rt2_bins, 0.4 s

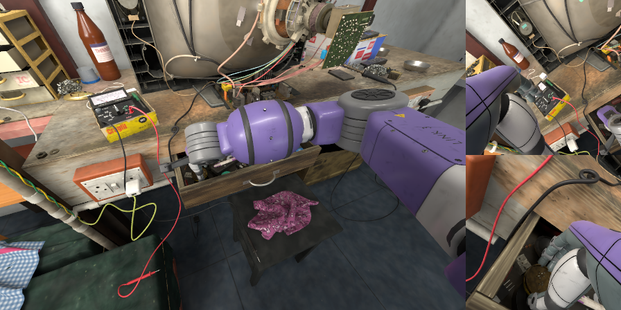R 580 -60 35, 0 0 -100, 100 0 0, 40, tips 15 19 124, 21 74 126, 4 74 125, -13 68 121. L 475 34 470, 0 0 -100, -100 0 0, 96, tips 15 12 123, 21 -106 124, 4 -106 125, -13 -107 122. Camera 228 -30 448, 65 -26 -71, -37 -93 0

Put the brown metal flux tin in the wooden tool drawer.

0 128 128 127 128 128 128 140 127 118 129 128 136 129 128 132 129 128 129 128 128 128 128 128 128 128 0 128 128 128 128 128 128 128 128 128 128 128 128
